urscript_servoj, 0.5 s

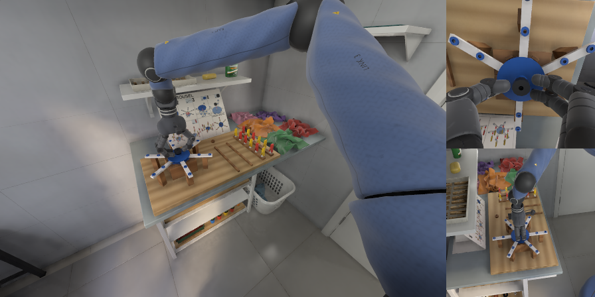R joints 120 11 -108 100 -74 27 67, 707 90 115, 0 -1 -100, -36 93 -1, 36, tips 0 -30 159, 15 28 160, -15 29 160. Torso joints 483. Base. Head -10 35. Camera 143 -17 516, 80 -14 -58, -17 -99 0
servoj([2.1021, 0.1901, -1.8903, 1.7456, -1.2863, 0.4760, 1.1641])
rq_move(195)
set_thumb([0.000, -0.030, 0.159])
set_index([0.015, 0.028, 0.160])
set_middle([-0.015, 0.029, 0.160])
set_torso([0.483])
set_base([0.000, 0.000, 0.0000])
set_head([-0.1714, 0.6101])

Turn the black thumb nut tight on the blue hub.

servoj([2.1815, 0.1619, -1.9975, 1.7572, -1.1607, 0.5311, 0.1860])
rq_move(194)
set_base([0.000, 0.000, 0.0001])
set_head([-0.1689, 0.6110])
